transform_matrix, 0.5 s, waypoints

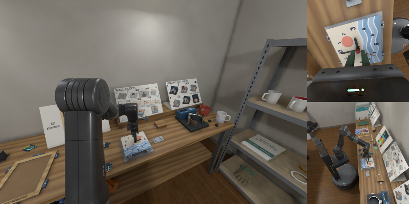R 362 -417 82, 0 0 -100, -83 55 0, 19. Base. Camera -109 -71 633, 59 -68 -44, -76 -65 0
matrix: -0.551 -0.834 0.001 0.362 -0.834 0.551 -0.002 -0.417 0.001 -0.002 -1.000 0.082; gripper: 0.019
base: 0.000 0.000 0.000

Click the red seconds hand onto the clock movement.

matrix: -0.545 -0.838 0.005 0.362 -0.838 0.545 0.000 -0.417 -0.003 -0.004 -1.000 0.082; gripper: 0.006
